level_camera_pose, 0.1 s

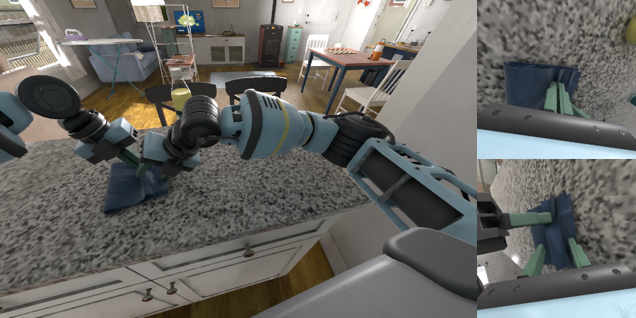R -211 298 262, -70 72 4, 68 64 35, 46. L -265 309 304, 32 94 14, 87 -35 36, 2. Camera 1251, 0 69 73, 100 0 0
R447574315430572504568564535046 L434577326532594514587465536002

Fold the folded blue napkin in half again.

R447575316431572504568564535047 L433577326532594513587465536005
